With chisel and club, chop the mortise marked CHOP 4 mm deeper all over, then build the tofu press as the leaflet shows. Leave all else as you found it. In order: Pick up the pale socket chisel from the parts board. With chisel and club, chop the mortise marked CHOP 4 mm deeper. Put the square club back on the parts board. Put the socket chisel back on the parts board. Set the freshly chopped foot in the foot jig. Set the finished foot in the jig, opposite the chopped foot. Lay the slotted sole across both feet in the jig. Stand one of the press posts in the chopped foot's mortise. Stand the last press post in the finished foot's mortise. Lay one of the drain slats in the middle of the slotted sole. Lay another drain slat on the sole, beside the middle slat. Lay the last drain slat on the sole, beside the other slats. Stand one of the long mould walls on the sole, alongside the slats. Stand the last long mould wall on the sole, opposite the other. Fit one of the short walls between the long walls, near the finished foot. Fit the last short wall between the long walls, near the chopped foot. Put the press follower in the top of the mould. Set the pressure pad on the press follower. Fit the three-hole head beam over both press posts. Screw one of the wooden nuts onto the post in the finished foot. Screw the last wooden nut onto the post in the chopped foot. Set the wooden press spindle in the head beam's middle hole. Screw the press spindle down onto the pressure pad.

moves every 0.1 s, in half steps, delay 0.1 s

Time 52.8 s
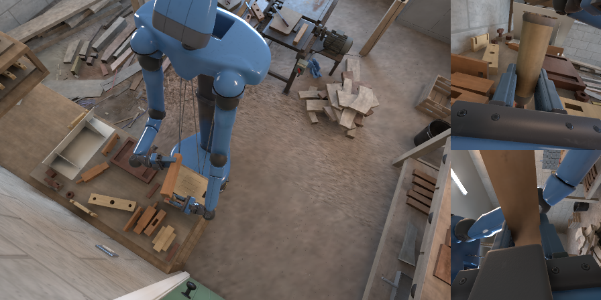C566 R454835370598485490513597480039e417843453 L442875332407499537537500593029e509834378

R512652492548508506500
R496454502486496496500
R484310508444488492500
R486334508450488492500
R494436504480494496500
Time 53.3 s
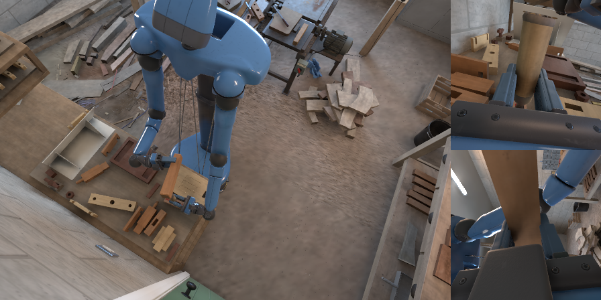C566 R453827371598483493515595472039e417843453 L442875332407500537537500593029e509834378

R498490498
hold
hold
R502502512496498500500
R506508530498498500500
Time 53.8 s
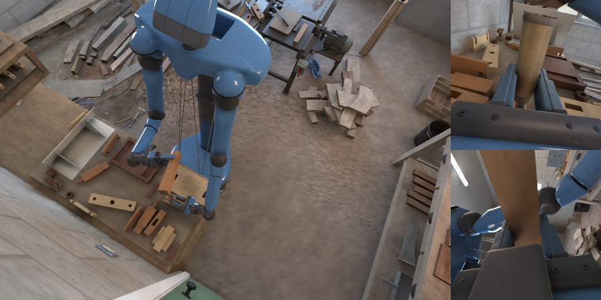C566 R453824372598481495516594470039e417842451 L442875332407500537537500593029e509834378

R512590520526504504500
R520694496560512510500
R518684490558510508500
R498498498496500502500
R482324504446490494500
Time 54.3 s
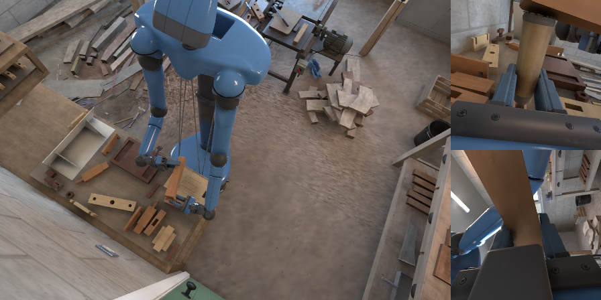C566 R456849375598487487512599492040e419844458 L442875332407500537537500593030e509834378

R488384504466492496500
R508588494528504504500
R516688488560512508500
R504538498512502500500
R484346504454492494500
